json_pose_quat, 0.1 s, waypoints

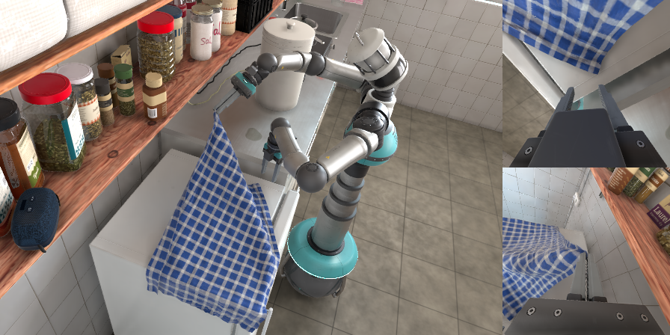R 508 316 1205, 43 74 -52, 89 -26 37, 2. L 312 230 917, 2 2 -100, 90 -44 1, 47. Camera 116 1299 1926, 18 -72 -67, -93 -35 12
{"right": {"position": [0.508, 0.316, 1.205], "rotation": [0.145, -0.640, -0.593, -0.467], "gripper": 0.002}, "left": {"position": [0.312, 0.230, 0.917], "rotation": [0.002, -0.850, -0.527, -0.015], "gripper": 0.047}}

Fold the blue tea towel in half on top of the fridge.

{"right": {"position": [0.509, 0.316, 1.205], "rotation": [0.143, -0.642, -0.593, -0.464], "gripper": 0.000}, "left": {"position": [0.328, 0.239, 0.904], "rotation": [-0.008, -0.813, -0.582, 0.001]}}
